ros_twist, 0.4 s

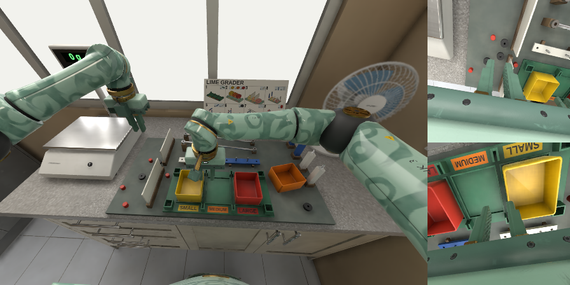R 393 40 115, 0 1 -100, -2 100 1, 26. L 521 290 213, 1 0 -100, 0 -100 0, 16. Base. Camera 128 5 532, 72 3 -69, 4 -100 0

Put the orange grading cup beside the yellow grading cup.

right_twist: {linear: {x: 0.042, y: -0.265, z: -0.005}, angular: {x: 0.01, y: -0.01, z: 0.24}}
right_gripper: {position: 0.026}
left_twist: {linear: {x: 0.000, y: 0.000, z: 0.000}, angular: {x: 0.00, y: 0.00, z: 0.00}}
left_gripper: {position: 0.016}
cmd_vel: {linear: {x: 0.000, y: 0.000}, angular: {z: 0.000}}
